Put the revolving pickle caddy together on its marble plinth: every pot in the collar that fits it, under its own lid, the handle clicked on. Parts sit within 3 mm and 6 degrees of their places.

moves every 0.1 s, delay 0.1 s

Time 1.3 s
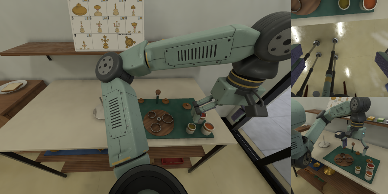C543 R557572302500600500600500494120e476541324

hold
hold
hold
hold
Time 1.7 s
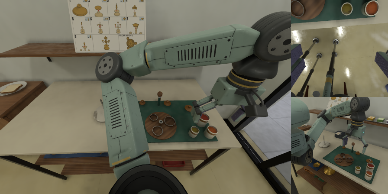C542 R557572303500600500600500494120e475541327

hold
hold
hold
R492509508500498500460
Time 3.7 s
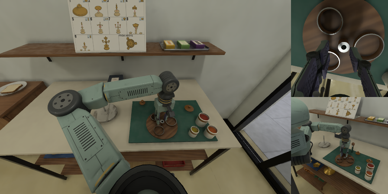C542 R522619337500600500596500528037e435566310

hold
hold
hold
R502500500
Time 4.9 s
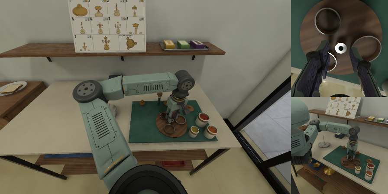C542 R538620340500600500594501535037e449564322

hold
hold
R500509500
R500517500500500500463
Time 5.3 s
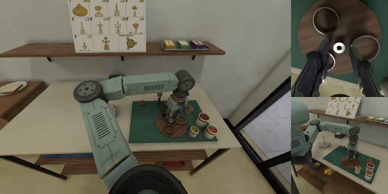C542 R538620340500600500594500535037e450564322

R500513500
R499506500
hold
R500500500
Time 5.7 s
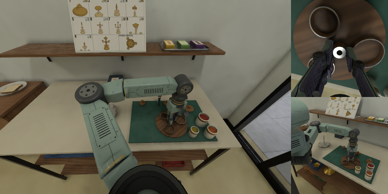C542 R538625340500600500594500535022e450566322

hold
hold
R500493500
R500487500
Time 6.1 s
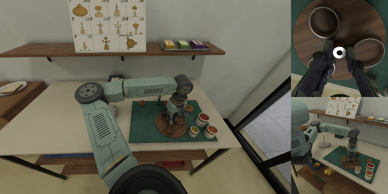C542 R538625340500600500594500535022e449566322

R500485500
R500487500
R500492500
hold
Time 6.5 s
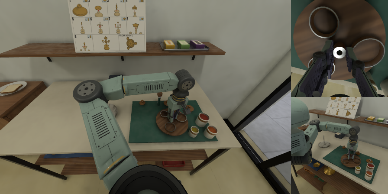C542 R538619340500600500594500535022e450564322

hold
R491490502
R479482504500499500500
R464480506
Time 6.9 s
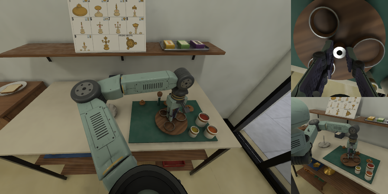C542 R536616340500600500594500535022e448563321

R454482508500498500500
R449483510
R448483510500498501500
R448483510500498501500e473484463
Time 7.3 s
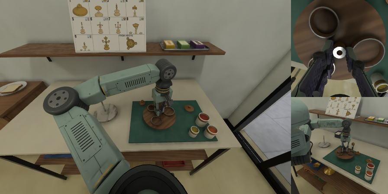C542 R516609344501600500593499537022e436562310

R449484509500498501500e477482463
R449483509500498501500e480491467
R448483510500498500500e482497469
R448483510500498500500e487484467
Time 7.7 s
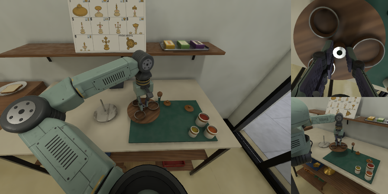C542 R494602348501600500592500540022e425558294

R449484510500498501500e490483470
R448483510500497501500e492491476
R448483510
R449483510500498501500
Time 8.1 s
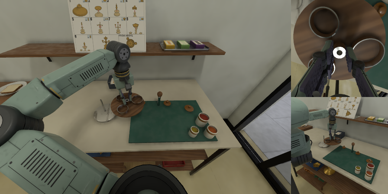C542 R471594353501600500590499543022e420553282

R449483510501498501500e496495486
R450484509501498501500e500484485
R448484510500498501500e502483488
R450490510500498501500e501493494
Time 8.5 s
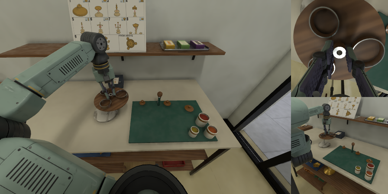C542 R449588357500600500589500546022e418550275

R456499509500498500500e499502498
R471511505
R488517502
R497514501
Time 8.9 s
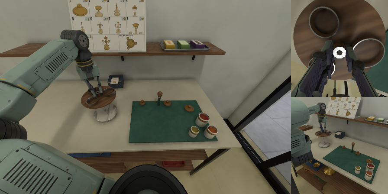C542 R433589360501600499588499548022e418550274

hold
hold
hold
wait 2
R501499500
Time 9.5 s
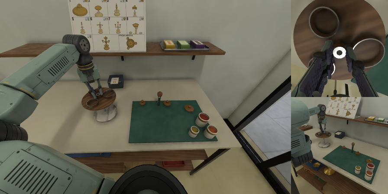C542 R433591360500600500588500547022e417552273

hold
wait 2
R500505501
R500510501
R500511501
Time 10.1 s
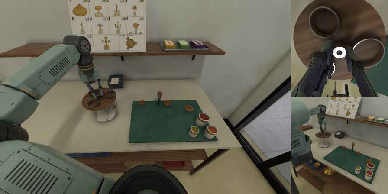C542 R433593360500600500588500547022e417552274

R500510500
R500514500
R500519500
R500525500500500500500
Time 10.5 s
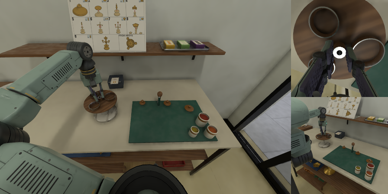C542 R433598360500600500588500547022e416555273

R500529499
R500531499
R501531499
R501527499
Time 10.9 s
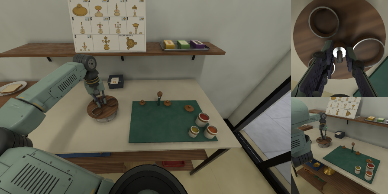C542 R433611360500600501588500547022e414561272

R501523499
R500516499
R500511499
R501505499
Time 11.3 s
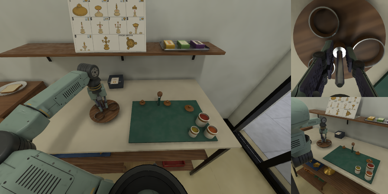C542 R433620360500600500588500547022e413566272

hold
hold
R501500499500500500514
hold
hold
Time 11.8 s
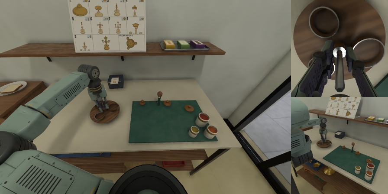C542 R433621360500600501588500547022e413566272

hold
hold
hold
R500492500
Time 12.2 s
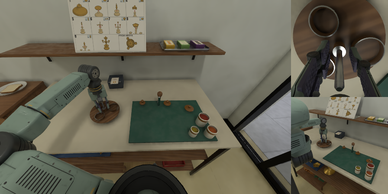C542 R433621360500600500588500547036e413566272

R500478500
R500463500
R500452501
R505450500
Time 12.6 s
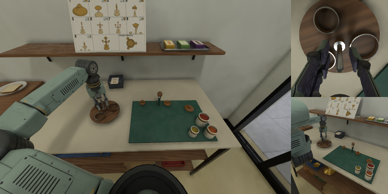C542 R433612360500600501588500548036e414562272

R515449498
R528462496499499500539
R542482494499497500500
R552497493500496500500
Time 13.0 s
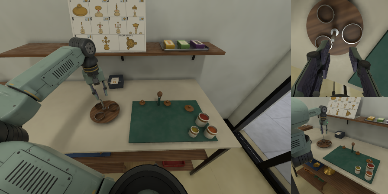C542 R439592359500600500588500548037e417552274

R554505493500497500500
R554507493500497499500
R555509493500497499500e508493515
R554509493500497499500e510492517
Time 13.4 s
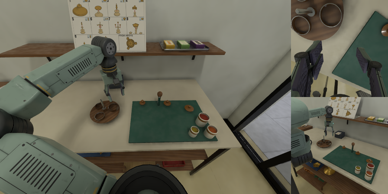C542 R462593356499600501585500552067e420549278

R554509492500497499500e512493520
R554509492499497499500
R554509493500497499500
R554509493500497499500e516502530
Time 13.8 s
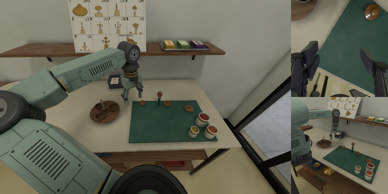C542 R485596353499600500583500556075e425545287

R554508493e518509535
R554508493500498499500e522505534
R554509493500497500500e527498532
R554509493500497500500e528504534
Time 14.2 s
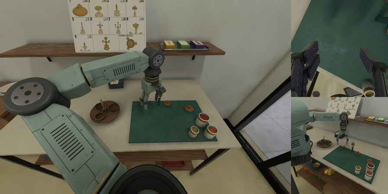C542 R509600350500600500580500559075e434546300

R554508493500497499500e530512536
R554509493500497499500e534508534
R554508492500497499500
R553507493501497500500
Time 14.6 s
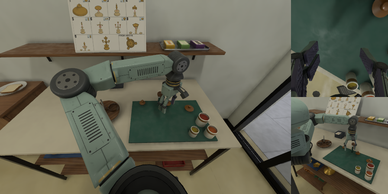C542 R533604346500600500578501563075e448548316

R555508493501497500500
R554509493500497499500
R554508493500498499500e545510522
R553508493500498499500e547518522
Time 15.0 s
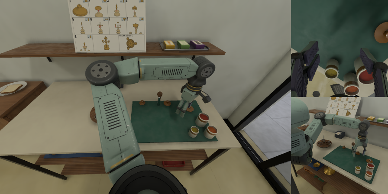C542 R556608343499600500574501567075e467547326

R552508493500497499500e547514517
R544507494
R534505496501498499500
R520503498
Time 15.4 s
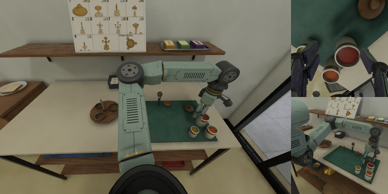C542 R578611340499600499572501569075e488552334

R508501499
hold
hold
hold
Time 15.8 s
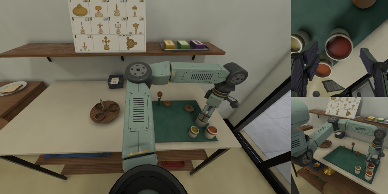C542 R583612339500600500571500570075e493552334

hold
R500509500
R500518500
R500520500
